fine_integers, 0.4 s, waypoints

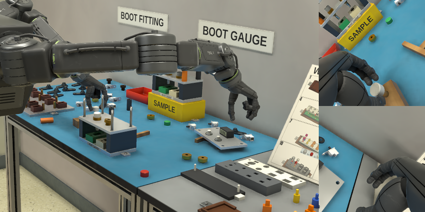R 683 -301 122, 0 0 -100, 98 -19 0, 42, tips 13 12 104, 20 66 106, 5 67 106, -8 34 55, -18 33 50. L 456 166 61, 0 0 -100, -100 -2 0, 26, tips 13 -20 105, 20 -59 106, 5 -59 105, -8 -34 56, -18 -33 50. Base. Camera -338 -1383 549, 54 80 -27, 83 -55 4
68260,-30062,12188,24202,20022,41,4197,1278,1215,10442,1956,6642,10558,491,6702,10553,-847,3421,5515,-1751,3313,5001,45566,16557,6065,22462,-21926,24,2646,1254,-1981,10454,1993,-5859,10550,491,-5915,10511,-830,-3373,5554,-1798,-3278,4982,0,0,0

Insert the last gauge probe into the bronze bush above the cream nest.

68268,-30095,12157,24201,20021,40,4245,1291,1257,10441,1954,6658,10560,543,6688,10549,-850,3420,5518,-1756,3292,4871,45546,16565,5937,22577,-21847,103,1252,1259,-2592,10460,1996,-4874,10558,490,-5102,10517,-831,-3368,5481,-1779,-3287,4883,6,-23,-1
